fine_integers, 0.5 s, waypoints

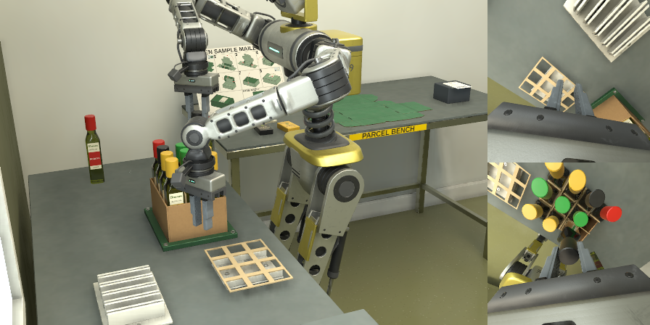R 352 43 1060, 1 1 -100, 76 -64 0, 33. L 437 391 922, 0 0 -100, 52 -85 0, 22. Base. Camera 714 1587 1522, -28 -89 -35, -95 31 -3
35201,4276,105976,-28465,-13232,-142,3265,43730,39096,92209,-30227,-8515,-33,2219,0,0,0

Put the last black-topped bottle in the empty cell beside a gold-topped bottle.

35147,4322,98521,-28463,-13246,-113,2230,43717,39078,92199,-30226,-8516,-31,2219,3,2,-4
